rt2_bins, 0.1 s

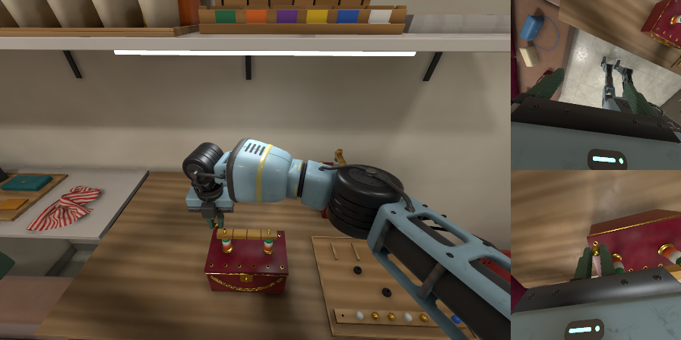R 521 54 949, 1 0 -100, -15 -99 0, 15. L 289 301 1205, 0 0 -100, 0 -100 0, 110. Base. Head -7 37. Camera 153 -11 1409, 79 -10 -60, -12 -99 0

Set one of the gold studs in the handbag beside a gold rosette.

0 128 128 128 128 128 128 255 128 128 128 128 128 128 0 128 128 128 128 128
